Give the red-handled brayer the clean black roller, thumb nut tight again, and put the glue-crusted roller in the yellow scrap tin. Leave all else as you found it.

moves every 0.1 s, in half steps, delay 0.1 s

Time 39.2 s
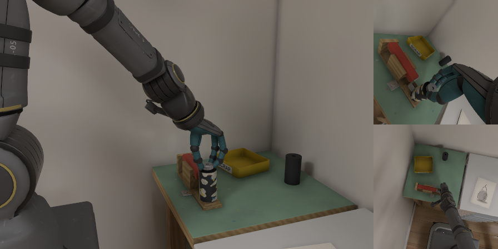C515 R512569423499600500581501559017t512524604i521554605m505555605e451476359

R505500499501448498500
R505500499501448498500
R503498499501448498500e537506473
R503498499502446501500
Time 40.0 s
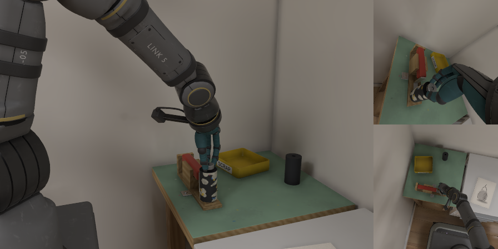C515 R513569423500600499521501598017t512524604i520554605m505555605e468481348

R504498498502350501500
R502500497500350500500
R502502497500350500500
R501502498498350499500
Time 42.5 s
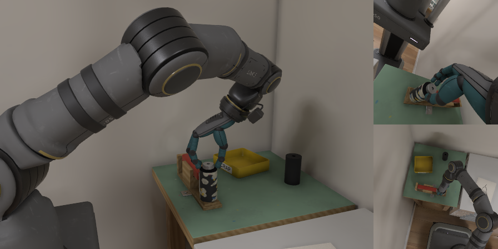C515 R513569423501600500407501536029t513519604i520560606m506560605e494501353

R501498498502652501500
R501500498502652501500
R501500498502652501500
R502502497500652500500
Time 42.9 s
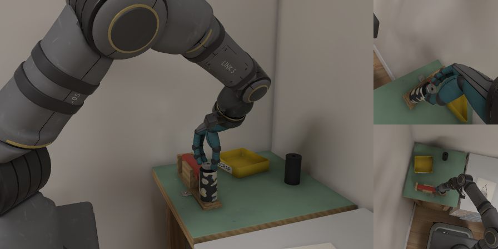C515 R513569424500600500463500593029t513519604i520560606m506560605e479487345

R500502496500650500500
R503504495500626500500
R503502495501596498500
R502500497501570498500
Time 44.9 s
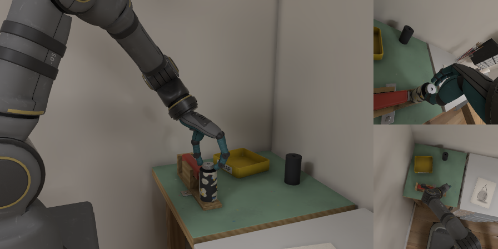C515 R513569423500600501578501437029t513519604i520560606m506560605e467485375

R498502499497644501500
R499500497497632501500
R499500497499602502500
R499500497499564502500
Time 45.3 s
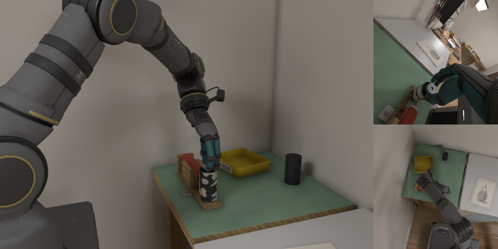C515 R513569423500600500510500401029t513519604i520560606m506560605e475494385

hold
hold
hold
hold
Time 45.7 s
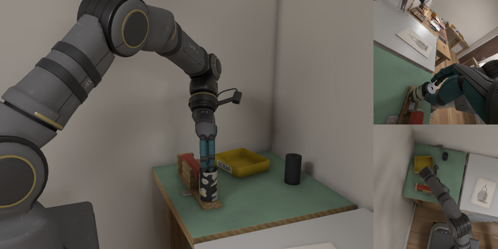C515 R513569423500600500491500400028t513519604i520560606m506560605e476496386

Rt500501500i500499500m500499500
Rt500504499i500497499
R503498499t500502500i500497500
Rt500504500i500495500m500496500
Rt500499500
Ri500495500m500496500
Ri500499500m500496500
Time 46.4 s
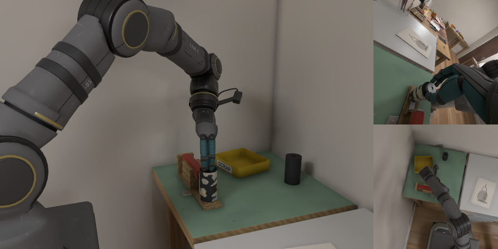C515 R513569423500600500491500400022t513521604i520555606m506556605e476496386

Rm500496500
Rm500495500
Rt500503499i500496499m500499499
Rt501508499i500494499m499498499
Rt501506499i500496499
R501500498500494500500t501507499i499496499
R499500497500466500500t500507499i499495499m500497499
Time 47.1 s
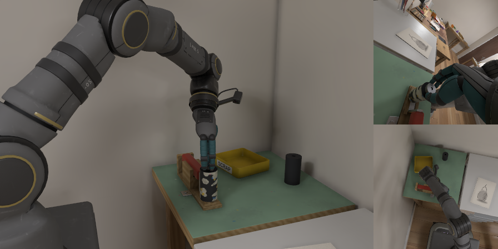C515 R513569423500600500491500400020t513521604i520553606m505553605e476496386

R499500497501430498500t500508498
R499498497501394498500t500509498i499494498m500496498
R501498498500370500500i499493498m500496499
R501498498500356500500t500510498
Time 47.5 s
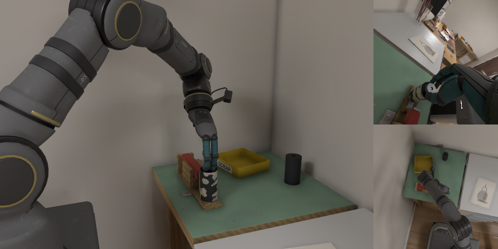C515 R513569423500600500528500404019t513521604i520553606m505552604e471490382

R501498498500350500500t500511498i499492498m500496499
R499498497500350500500t500513497i499491497m500495498
R499498497500350500500
R498500499500350500500t501513497
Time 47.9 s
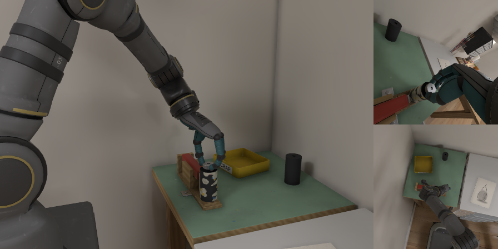C515 R513569423500600500589500455018t512522604i520553606m505552605e460480370

R498500499500354500500
R499498497500380500500
R501498498500408500500
R501500498502430501500
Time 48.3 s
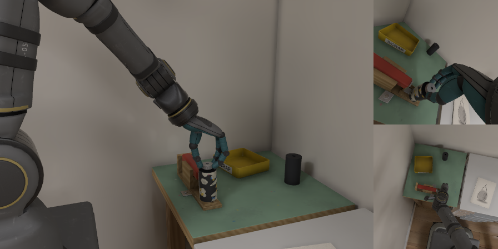C515 R513569423500600499596501529018t513522604i521553605m505552605e451476361

R501500498502440501500
R501500498502444501500
R503500499502448501500
R503500499502450501500
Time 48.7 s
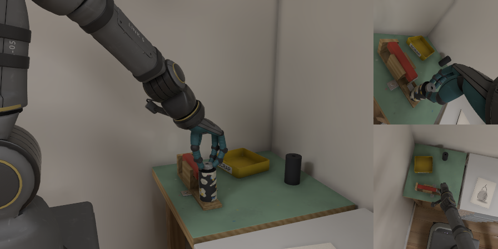C515 R513569423500600499580501560018t513523604i521554606m505553605e450476359

R504500498502452501500t501511497i498489497m500494498
R503500499502450501500
R503500499502450501500e531504483
R502500501502450501500
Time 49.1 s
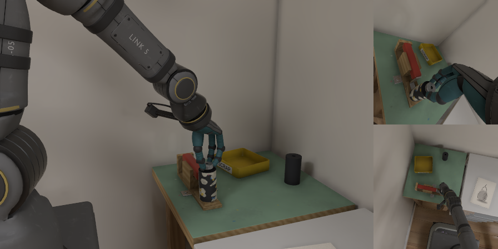C515 R513569423501600499561500579017t513523604i521554606m505553605e453476358

R502500501502432504500
R502498501502402504500
R502498501502372504500
R501498498502356504500
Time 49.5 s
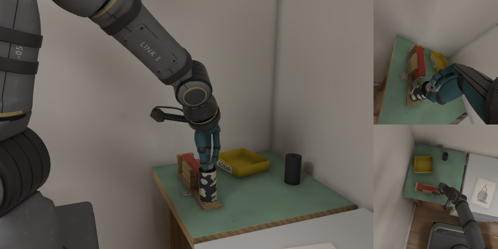C515 R513569423501600499525501597017t513523604i521554606m505552605e464479353

R501498498502350504500
R502498497501350503500
R502498497502352501500
R502500497500352500500
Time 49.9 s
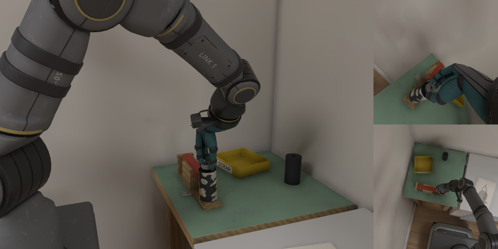C515 R513569424500600500446500584017t512523604i521553606m505552605e484490352

R502500497500352500500t502512497m500496499
R502500497500352500500
R502500497499358502500
R501500498497370501500i497490497
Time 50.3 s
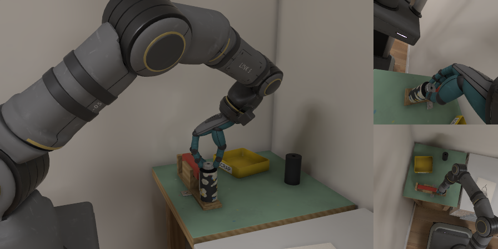C515 R513569424501600501404500527017t512522604i521553606m505552605e493500359

R499500497497402501500t501506499i499495499m500498499
R499498497498440499500t500499500i501500500m500501500
Ri501501500
Rt500499500i500502500m500502500
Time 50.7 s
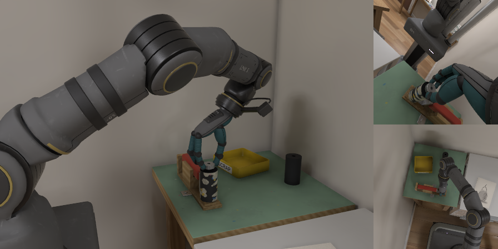C515 R513569423500600500406500466020t512521605i521554606m505553605e495508371

R501500498t500499500i500502500m500502500
Rt500497500i500503500m500503500
Rt500496500i499506500m500507500
Rt500498500m500505500
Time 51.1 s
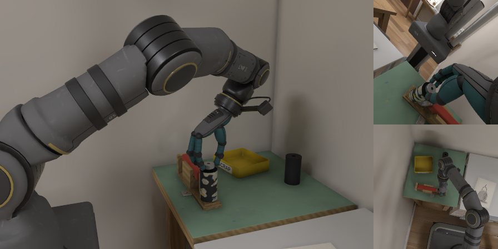C515 R513569423500600500407500464025t512519604i521556606m505556606e495508371

Rt501500500i499503499
hold
R501498498500522500500
R501498498500556500500
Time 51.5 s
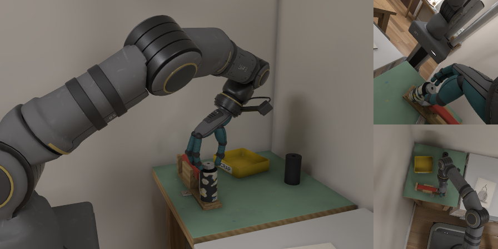C515 R513569423500600500407500464030t513518604i520560605m505561606e495508371

R502498497500594500500
R499498497502622501500
R499498497502640501500
R499498497502648501500
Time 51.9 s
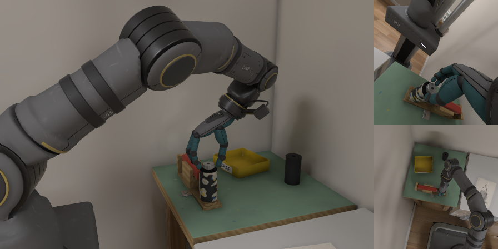C515 R513569423501600500401501512030t513518604i520560605m505561606e493501361

R501498498502650501500
R501498498502652501500
R501498498502652501500
R501500498502652501500
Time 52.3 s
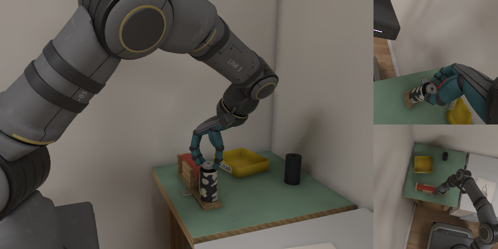C515 R513569424500600500441500581030t513518604i520560605m505561606e481488350

R502502497500652500500
R502502497500652500500
R503502495500632500500
R502500497500602500500
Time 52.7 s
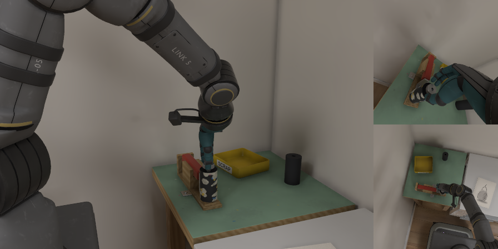C515 R513569424500600499520501598030t513518604i520560605m505561606e461478354

R502500497501572498500
R501498498501556498500
R501498498501550498500
R500498500500550500500
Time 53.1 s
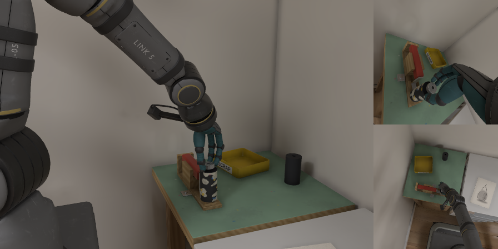C515 R513569423500600500559500580030t513518604i520560605m505561606e452476357

R500498500500550500500
R502498501500552500500
R503498499500554500500
R503498499501556498500
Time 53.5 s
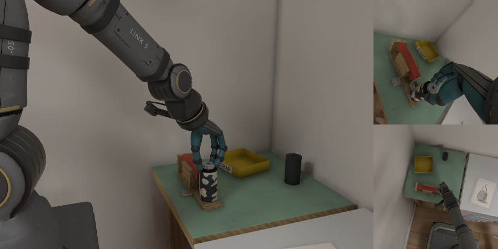C515 R512569423499600499579501562030t513518604i520560605m505561606e450476359

R505498499501556498500
R504498500501560498500
R504498500501584498500
R503496499501612498500
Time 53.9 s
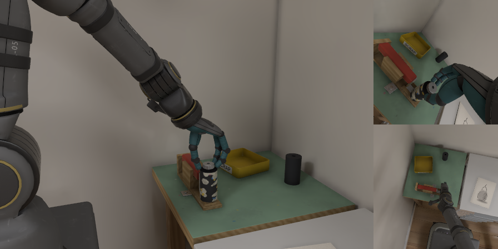C515 R513569423499600500594501534030t513518604i520560605m505561606e452477361

R503498499501636498500e554524562
R503498499499648497500
R501500498498650499500
R498500499497652501500
